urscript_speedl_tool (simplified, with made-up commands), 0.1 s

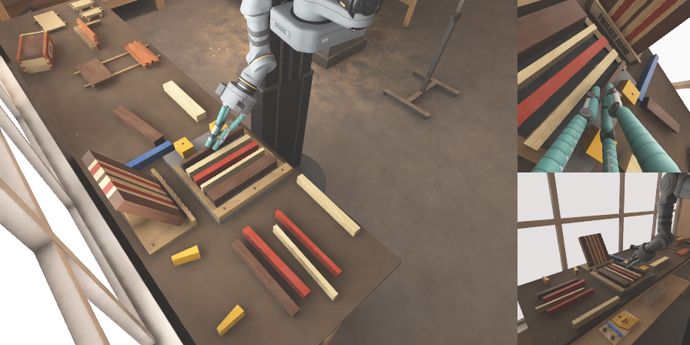R -151 800 759, -53 72 -45, -55 -70 -47, 15. Base. Camera 863, 0 78 62, 100 0 0

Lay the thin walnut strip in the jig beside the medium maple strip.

speedl(in_tool([0.003, -0.012, 0.015, -0.13, 0.00, 0.01]), a=5)
rq_move(232)
set_base([0.000, 0.000, 0.00])
